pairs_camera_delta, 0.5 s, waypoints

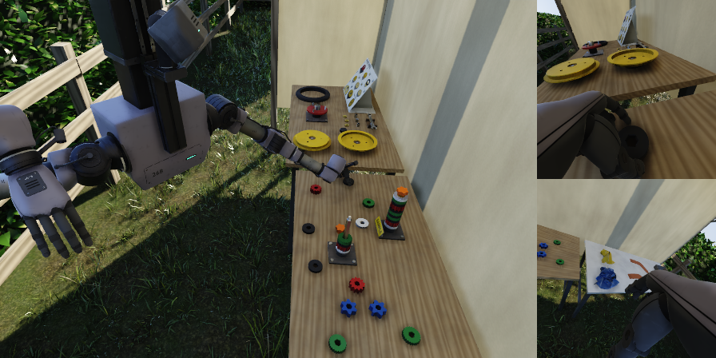R -398 99 641, 0 79 62, 70 44 -56, 96, tips 15 -12 123, 26 105 124, 5 106 125, -16 106 122, -40 102 103. L 413 1 1657, 45 72 53, 4 58 -81, 39, tips 15 -9 125, 24 -82 126, 5 -44 74, -11 -40 66, -27 -38 59. Base. Camera 1867, 0 -79 -62

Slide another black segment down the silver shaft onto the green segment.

R: position x=+0 y=+0 z=-1 | L: position x=-1 y=+8 z=+6 rotation rx=+0.1 ry=-0.3 rz=-0.4 grip=-19 thumb thumb_x=+1 thumb_y=-15 thumb_z=-2 index index_x=-1 index_y=+17 index_z=-3 middle middle_x=+0 middle_y=+0 middle_z=-3 ring ring_x=+0 ring_y=+0 ring_z=-3 little little_x=+0 little_y=+0 little_z=-3 | base forward=+0 left=+0 turn_left=+0.0
